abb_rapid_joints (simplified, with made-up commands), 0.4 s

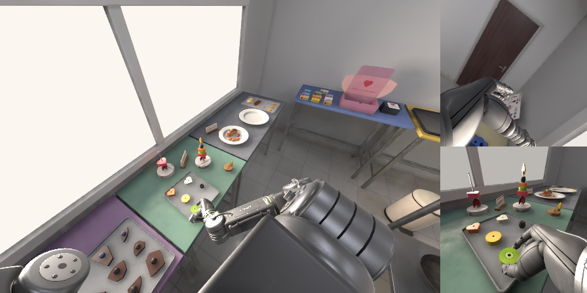R joints 8 47 -64 116 -27 -72 147, 406 -178 30, 52 38 -77, 59 -81 0, 15, tips 13 20 104, 12 59 105, 5 36 57, -8 34 52, -18 33 46. L joints 56 -13 33 137 109 71 -110, 360 506 537, 68 70 -22, 72 -69 5, 81, tips 13 10 103, 18 -89 104, 3 -90 105, -11 -90 102, -24 -88 86. Torso joints 765. Base. Head -42 43. Camera 114 -57 690, 54 -49 -68, -68 -74 0
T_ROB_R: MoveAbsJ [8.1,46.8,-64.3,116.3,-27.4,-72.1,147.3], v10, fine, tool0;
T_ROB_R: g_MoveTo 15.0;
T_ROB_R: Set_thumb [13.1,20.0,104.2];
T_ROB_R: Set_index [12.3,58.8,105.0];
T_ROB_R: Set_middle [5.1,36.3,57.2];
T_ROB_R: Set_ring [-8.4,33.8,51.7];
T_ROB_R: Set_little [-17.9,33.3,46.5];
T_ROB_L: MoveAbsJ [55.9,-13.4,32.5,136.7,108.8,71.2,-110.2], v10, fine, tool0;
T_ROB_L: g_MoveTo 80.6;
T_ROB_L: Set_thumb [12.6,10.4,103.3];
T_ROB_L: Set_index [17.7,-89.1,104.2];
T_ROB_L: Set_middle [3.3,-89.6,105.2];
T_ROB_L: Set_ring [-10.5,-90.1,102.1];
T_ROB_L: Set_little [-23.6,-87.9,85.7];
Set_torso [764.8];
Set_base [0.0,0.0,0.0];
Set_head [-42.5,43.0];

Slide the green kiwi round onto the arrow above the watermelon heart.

T_ROB_R: MoveAbsJ [13.6,45.3,-54.2,116.8,-15.0,-71.5,134.8], v200, fine, tool0;
T_ROB_R: g_MoveTo 0.3;
T_ROB_R: Set_thumb [15.9,52.0,91.2];
T_ROB_R: Set_index [17.9,27.4,91.9];
T_ROB_R: Set_middle [5.1,36.3,54.2];
T_ROB_R: Set_ring [-8.3,33.7,48.5];
T_ROB_R: Set_little [-17.8,33.6,43.4];
T_ROB_L: MoveAbsJ [55.9,-13.4,32.5,136.6,108.7,71.2,-110.2], v10, fine, tool0;
Set_base [0.0,-0.1,0.0];
